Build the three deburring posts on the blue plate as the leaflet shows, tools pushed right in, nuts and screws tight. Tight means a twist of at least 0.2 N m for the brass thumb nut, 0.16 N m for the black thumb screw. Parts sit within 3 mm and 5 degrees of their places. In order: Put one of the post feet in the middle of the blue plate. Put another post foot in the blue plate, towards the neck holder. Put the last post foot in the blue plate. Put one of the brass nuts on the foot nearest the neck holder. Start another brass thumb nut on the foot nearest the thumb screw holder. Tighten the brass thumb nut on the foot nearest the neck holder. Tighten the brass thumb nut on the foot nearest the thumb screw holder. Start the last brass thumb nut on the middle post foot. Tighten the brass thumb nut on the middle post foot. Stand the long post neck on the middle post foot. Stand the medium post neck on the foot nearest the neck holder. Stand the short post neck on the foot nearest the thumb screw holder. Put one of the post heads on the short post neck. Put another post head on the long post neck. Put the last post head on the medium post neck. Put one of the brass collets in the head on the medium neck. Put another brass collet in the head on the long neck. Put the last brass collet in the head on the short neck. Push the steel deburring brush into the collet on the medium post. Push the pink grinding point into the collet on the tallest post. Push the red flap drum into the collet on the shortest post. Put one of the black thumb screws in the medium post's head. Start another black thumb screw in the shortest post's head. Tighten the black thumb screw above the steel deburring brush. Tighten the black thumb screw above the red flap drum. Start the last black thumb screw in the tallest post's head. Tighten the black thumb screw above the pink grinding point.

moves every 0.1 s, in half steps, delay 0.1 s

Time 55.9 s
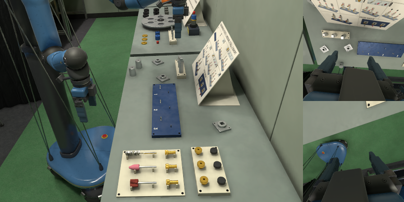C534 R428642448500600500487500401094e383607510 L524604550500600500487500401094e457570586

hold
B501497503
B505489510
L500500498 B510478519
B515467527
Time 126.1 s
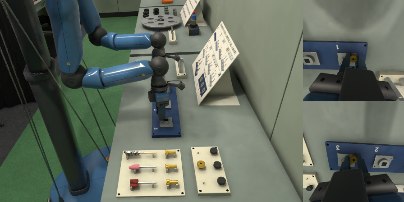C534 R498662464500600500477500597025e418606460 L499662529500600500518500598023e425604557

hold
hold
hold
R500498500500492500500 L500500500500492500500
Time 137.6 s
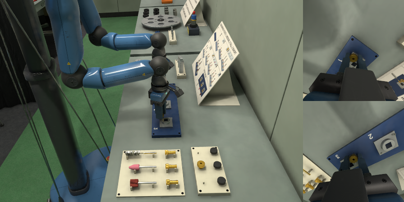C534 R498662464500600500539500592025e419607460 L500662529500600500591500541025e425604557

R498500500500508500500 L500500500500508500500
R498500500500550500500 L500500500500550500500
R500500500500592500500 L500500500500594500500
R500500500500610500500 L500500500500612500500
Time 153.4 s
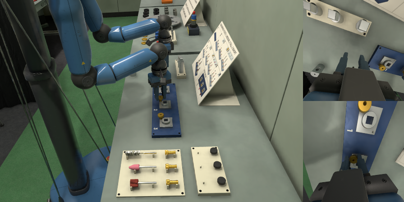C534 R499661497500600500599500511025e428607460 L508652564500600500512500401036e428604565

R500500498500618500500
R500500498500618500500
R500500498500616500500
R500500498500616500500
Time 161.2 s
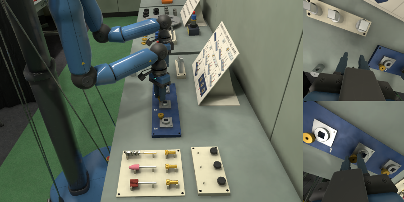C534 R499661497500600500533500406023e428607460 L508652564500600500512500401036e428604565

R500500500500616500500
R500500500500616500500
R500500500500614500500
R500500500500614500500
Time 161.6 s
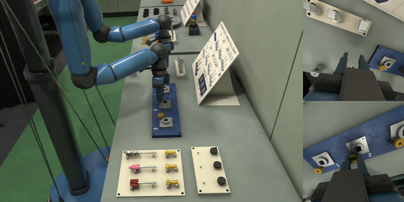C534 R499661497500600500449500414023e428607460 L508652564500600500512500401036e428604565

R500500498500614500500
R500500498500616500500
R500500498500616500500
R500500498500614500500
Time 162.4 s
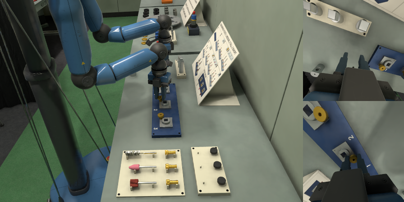C534 R499661497500600500418500558023e428607460 L508652564500600500512500401036e428604565

R500500498500542500500
hold
hold
R500500498500498500510
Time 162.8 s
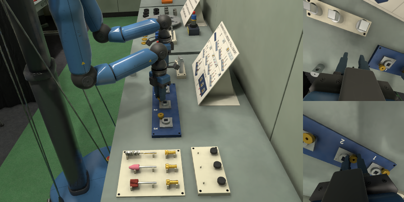C534 R499661497500600500439500579023e428607460 L508652564500600500512500401036e428604565

R500500498500498500508
hold
hold
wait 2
R498500500500492500500
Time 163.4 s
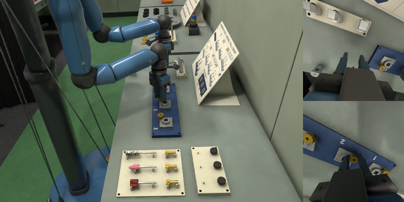C534 R499662496500600500438500579031e428607460 L508652564500600500512500401036e428604565

R498500502500452500500
R500498502500408500500
R500498500500388500500
R500500500500386500500
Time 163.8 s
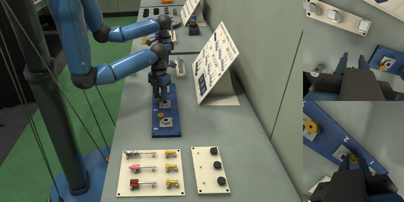C534 R499661497500600500409500542031e428607460 L508652564500600500512500401036e428604565

R500500500500386500500
R500500500500386500500
R500500500500384500500
R500500500500384500500
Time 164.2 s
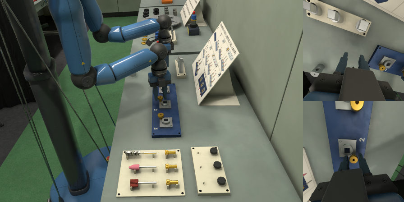C534 R499662497500600500409500458031e428607460 L508652564500600500512500401036e428604565

R500500500500386500500
R500500500500386500500
R500498498500386500500
R500498500500384500500
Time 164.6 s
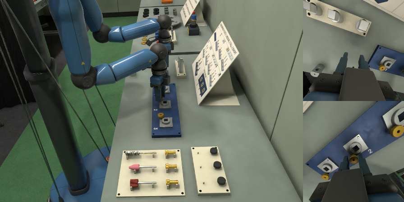C534 R499662497500600500475500403031e428607460 L508652564500600500512500401036e428604565

R498500500500384500500
R498500500498386500500
R500500500498386500500
R500500500500386500500
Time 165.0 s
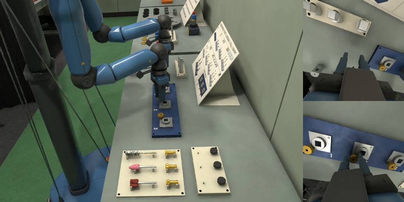C534 R499662497500600500558500419031e428607460 L508652564500600500512500401036e428604565

R500500500500386500500
R500498500500384500500
R500498500500384500500
R500500500500386500500
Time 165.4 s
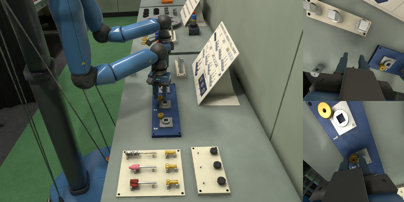C534 R499661497500600500600500493031e428607460 L508652564500600500512500401036e428604565

R500500500500386500500
R500500500500386500500
R500500500500384500500
R500500500500392500500
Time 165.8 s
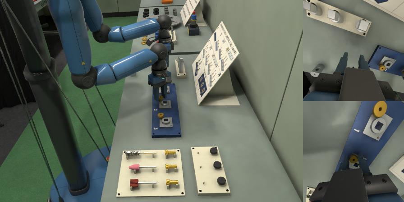C534 R499662497500600500569500572031e428607460 L508652564500600500512500401036e428604565

R500498500500434500500
R500498500500478500500
hold
hold
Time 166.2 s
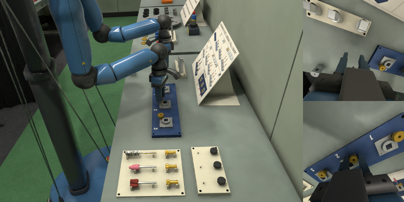C534 R499661497500600500535500594031e428607460 L508652564500600500512500401036e428604565

R498500500500500500469
hold
hold
hold
hold
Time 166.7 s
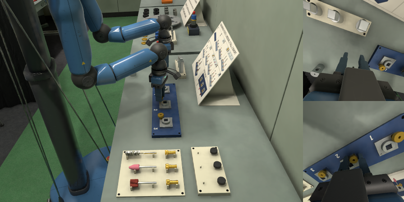C534 R499662497500600500535500594025e428607460 L508652564500600500512500401036e428604565

hold
R500500498502508500500
R500500498500550500500
R500500500500592500500
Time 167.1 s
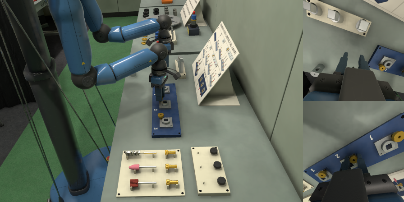C534 R499662497500600500542500591025e428607460 L508652564500600500512500401036e428604565

R500500500500612500500
R500500498500614500500
R500500498500614500500
R500500498500616500500
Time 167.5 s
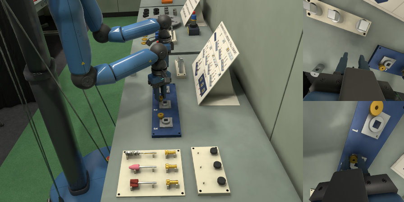C534 R499662497500600500595500530025e428607460 L508652564500600500512500401036e428604565

R500500498500616500500
R500500498500616500500
R500500498500616500500
R500500498500614500500
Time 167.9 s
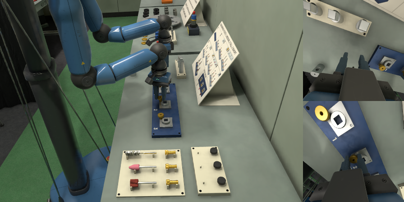C534 R499662497500600500584500445025e428607460 L508652564500600500512500401036e428604565

R500500498500614500500
R500500498500614500500
R498500498500616502500
R498500498500616502500
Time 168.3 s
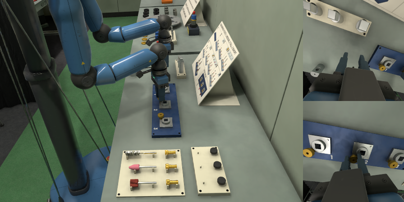C534 R499662497500600500512500401025e428607460 L508652564500600500512500401036e428604565

R498500500500614500500
R498500500500614500500
R500500500500616500500
R500500500502616500500
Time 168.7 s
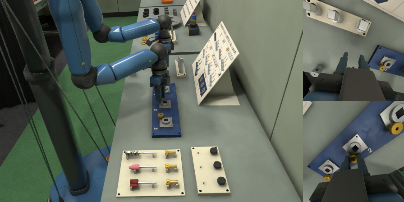C534 R499662497500600500431500427025e428607460 L508652564500600500512500401036e429604565

R500500500502614500500
R500500500500614500500
R500500500500616500500
R500500500500616500500
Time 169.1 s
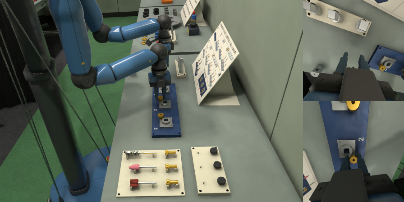C534 R499662497500600500400500506025e428607460 L508652564500600500512500401036e428604565

R500500500500614500500
R500500500500608500500
R500500500500566500500
R500500500500522500500
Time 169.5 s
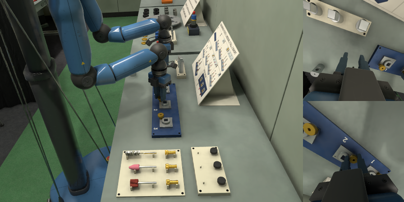C534 R499662497500600500435500576025e428607460 L508652564500600500512500401036e428604565

hold
hold
R500500500500500500510
R500500500500500500507
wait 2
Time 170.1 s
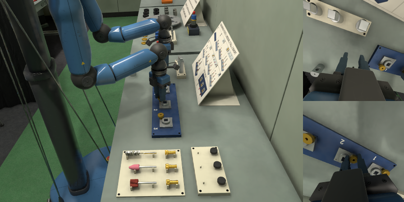C534 R499662497500600500439500579025e428607460 L508652564500600500512500401036e428604565

hold
hold
R500498500500492500500
R500498500500452500500
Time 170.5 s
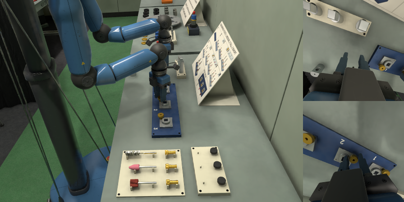C534 R499662497500600500437500577032e428607460 L508652564500600500512500401036e428604565

R500500500500408500500
R500500500500388500500
R500500500500386500500
R500500500500386500500
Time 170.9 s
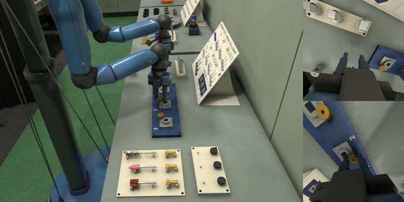C534 R499662497500600500401500511032e428607460 L508652564500600500512500401036e428604565

R500500500500384500500
R498498500500384500500
R498498500500386500500
R500500500500386500500
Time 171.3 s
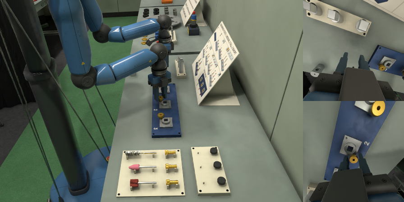C534 R499662497500600500428500431032e428607460 L508652564500600500512500401036e428604565

R500500500500384500500
R500500500500384500500
R500500498500386500500
R500500498500386500500
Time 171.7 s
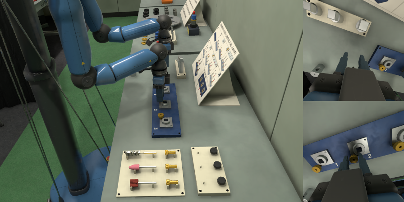C534 R499662497500600500507500400032e428607460 L508652564500600500512500401036e428604565

R500500500500386500500
R500500500500384500500
R500498500500384498500
R500498500500386498500
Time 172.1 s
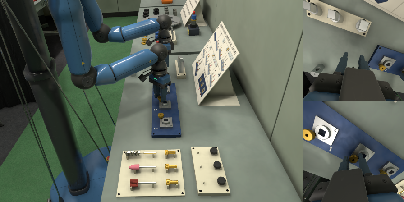C534 R499662496500600501582500442032e428607460 L508652564500600500512500401036e428604565

R498500500498386500500
R500500500498384500500
R500500500500384500500
R500500500500386500500
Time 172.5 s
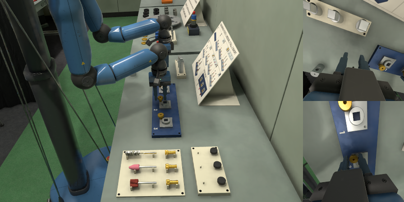C534 R499662497500600500597500526032e428607460 L508652564500600500512500401036e428604565

R500500500500386500500
R500498500500386500500
R500498500500392500500
R500500500500434500500
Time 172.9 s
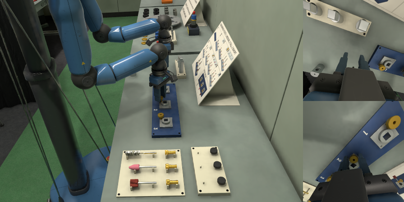C534 R499662497500600500544500590032e428607460 L508652564500600500512500401036e428604565

R498500500500478500500
hold
hold
R500500500500500500468
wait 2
